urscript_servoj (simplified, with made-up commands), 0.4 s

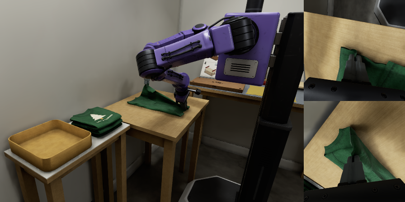R joints 96 21 61 66 93 74 50, 606 -110 842, 0 14 -99, -53 -84 -12, 3. L joints 70 23 69 110 -110 -48 110, 324 -83 744, 0 -50 -87, 0 87 -50, 4. Torso joints 734. Base. Camera -11 920 1149, 46 -82 -34, -87 -50 4
right: servoj([1.6762, 0.3588, 1.0669, 1.1575, 1.6216, 1.2957, 0.8658])
right: rq_move(247)
left: servoj([1.2244, 0.4050, 1.2089, 1.9245, -1.9126, -0.8392, 1.9206])
left: rq_move(245)
set_torso([0.734])
set_base([0.000, 0.000, 0.0000])

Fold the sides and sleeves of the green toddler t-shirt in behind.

right: servoj([1.6743, 0.3373, 1.0639, 1.1535, 1.6127, 1.2909, 0.9057])
right: rq_move(242)
left: servoj([1.2241, 0.4058, 1.2086, 1.9253, -1.9132, -0.8384, 1.9199])
left: rq_move(241)
